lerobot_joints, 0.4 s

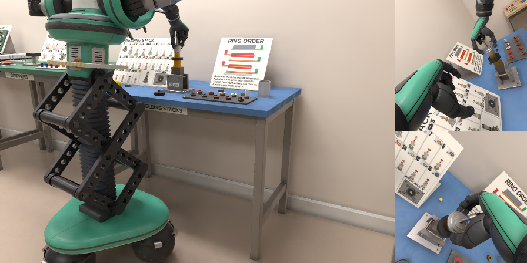R joints 121 41 -111 122 66 -64 77, 471 -47 979, -1 1 -100, 98 21 -1, 47, tips 15 14 124, 24 76 125, 6 76 125, -10 43 56, -22 42 51. L joints -4 93 12 119 138 -40 -52, 455 216 1040, 21 -37 -91, -46 78 -42, 47, tips 15 -4 125, 15 -90 125, 7 -43 74, -10 -40 66, -22 -39 60. Torso joints 241. Base. Camera -790 -1147 1049, 76 58 -30, 61 -79 -1
{"right_j1.pos": 120.7, "right_j2.pos": 40.6, "right_j3.pos": -110.7, "right_j4.pos": 121.7, "right_j5.pos": 66.2, "right_j6.pos": -63.5, "right_j7.pos": 77.1, "right_grip.pos": 49, "right_thumb_x.pos": 14.6, "right_thumb_y.pos": 14.0, "right_thumb_z.pos": 124.1, "right_index_x.pos": 23.7, "right_index_y.pos": 76.1, "right_index_z.pos": 125.5, "right_middle_x.pos": 6.3, "right_middle_y.pos": 75.9, "right_middle_z.pos": 124.7, "right_ring_x.pos": -9.9, "right_ring_y.pos": 42.9, "right_ring_z.pos": 56.4, "right_little_x.pos": -21.7, "right_little_y.pos": 41.5, "right_little_z.pos": 50.7, "left_j1.pos": -3.6, "left_j2.pos": 92.9, "left_j3.pos": 11.9, "left_j4.pos": 118.7, "left_j5.pos": 137.6, "left_j6.pos": -40.3, "left_j7.pos": -52.2, "left_grip.pos": 49, "left_thumb_x.pos": 15.0, "left_thumb_y.pos": -3.9, "left_thumb_z.pos": 124.5, "left_index_x.pos": 14.9, "left_index_y.pos": -89.6, "left_index_z.pos": 125.1, "left_middle_x.pos": 6.5, "left_middle_y.pos": -43.1, "left_middle_z.pos": 73.8, "left_ring_x.pos": -10.1, "left_ring_y.pos": -40.3, "left_ring_z.pos": 65.9, "left_little_x.pos": -21.7, "left_little_y.pos": -39.1, "left_little_z.pos": 59.7, "t1.pos": 240.8, "forward.pos": 0.0, "left.pos": 0.0, "turn_left.pos": 0.0}

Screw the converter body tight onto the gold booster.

{"right_j1.pos": 120.8, "right_j2.pos": 22.2, "right_j3.pos": -109.9, "right_j4.pos": 110.8, "right_j5.pos": 75.5, "right_j6.pos": -92.7, "right_j7.pos": 122.9, "right_grip.pos": 33, "right_thumb_x.pos": 17.3, "right_thumb_y.pos": 29.6, "right_thumb_z.pos": 122.2, "right_index_x.pos": 22.7, "right_index_y.pos": 68.1, "right_index_z.pos": 124.2, "right_middle_x.pos": 6.2, "right_middle_y.pos": 69.5, "right_middle_z.pos": 123.3, "right_ring_x.pos": -10.2, "right_ring_y.pos": 42.3, "right_ring_z.pos": 56.2, "right_little_x.pos": -21.1, "right_little_y.pos": 41.1, "right_little_z.pos": 50.9, "left_j1.pos": -3.7, "left_j2.pos": 93.0, "left_j3.pos": 12.0, "left_j4.pos": 118.6, "left_j5.pos": 137.9, "left_j6.pos": -40.3, "left_j7.pos": -52.4, "left_grip.pos": 50, "left_thumb_x.pos": 15.1, "left_thumb_y.pos": -3.6, "left_thumb_z.pos": 124.5, "left_index_x.pos": 14.9, "left_index_y.pos": -89.8, "left_index_z.pos": 125.1, "left_middle_x.pos": 6.5, "left_middle_y.pos": -43.1, "left_middle_z.pos": 73.7, "left_ring_x.pos": -10.1, "left_ring_y.pos": -40.4, "left_ring_z.pos": 66.0, "left_little_x.pos": -21.0, "left_little_y.pos": -39.0, "left_little_z.pos": 59.2, "t1.pos": 240.6, "forward.pos": 0.0, "left.pos": 0.1, "turn_left.pos": 0.0}
